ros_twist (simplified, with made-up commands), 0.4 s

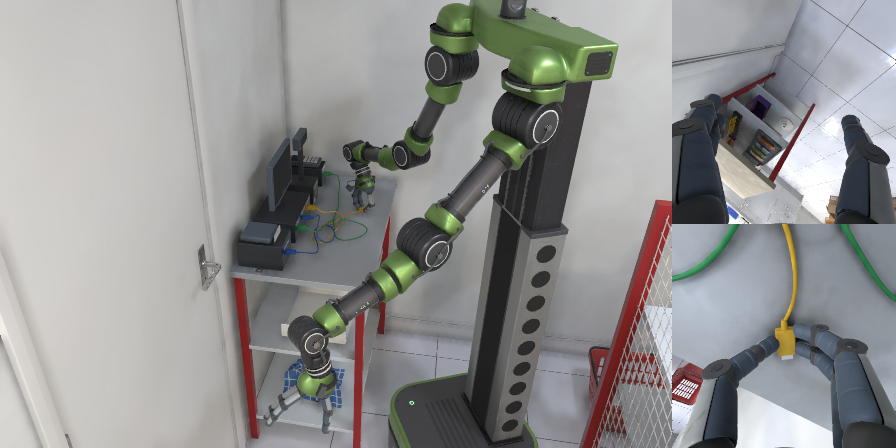R 224 -614 875, 3 -6 -100, 39 -92 6, 14, tips 0 -13 142, 12 17 146, -12 17 146. L 688 442 951, 45 16 -88, -89 4 -45, 126, tips 0 75 145, 12 -74 147, -12 -74 147. Base. Camera 838 1429 2116, -20 -83 -53, -97 24 0

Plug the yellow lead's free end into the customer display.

right_twist: {linear: {x: 0.003, y: -0.005, z: 0.046}, angular: {x: -0.25, y: -0.05, z: 0.34}}
right_gripper: {position: 0.000}
right_thumb: {thumb_x: 0.000, thumb_y: 0.000, thumb_z: 0.000}
right_index: {index_x: 0.000, index_y: 0.000, index_z: 0.000}
right_middle: {middle_x: 0.000, middle_y: 0.000, middle_z: 0.000}
left_twist: {linear: {x: 0.000, y: -0.001, z: 0.000}, angular: {x: 0.00, y: 0.00, z: 0.00}}
left_gripper: {position: 0.126}
left_thumb: {thumb_x: 0.000, thumb_y: 0.000, thumb_z: 0.000}
left_index: {index_x: 0.000, index_y: 0.000, index_z: 0.000}
left_middle: {middle_x: 0.000, middle_y: 0.000, middle_z: 0.000}
cmd_vel: {linear: {x: 0.000, y: 0.000}, angular: {z: 0.000}}
